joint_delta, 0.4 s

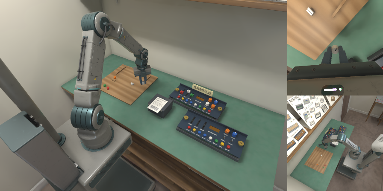R joints -25 36 -21 108 19 40 126, 545 75 104, 0 0 -100, 73 -69 0, 19. Torso joints 596. Base. Camera -138 -483 820, 56 46 -69, 59 -81 -6

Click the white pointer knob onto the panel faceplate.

R635478499542493480392481 B500500500
